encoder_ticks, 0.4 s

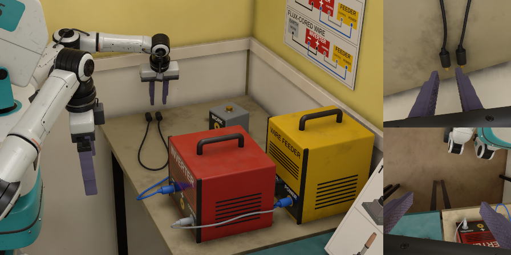R joints 157 59 -107 112 -40 108 -122, 284 -249 329, 4 10 -99, -2 99 10, 128. L joints 113 60 -121 67 -96 87 -83, 504 598 78, -2 35 -94, -100 -5 0, 32. Torso joints 321. Base. Camera 341 -1453 1066, 12 87 -47, 99 -14 0
3840,2715,827,3319,1588,3280,663,128,3331,2734,677,2805,956,3042,1101,32,321,0,0,2048

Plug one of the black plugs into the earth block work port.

3840,2715,827,3319,1588,3281,663,128,3256,2726,677,2788,958,2971,1123,32,321,0,0,2048
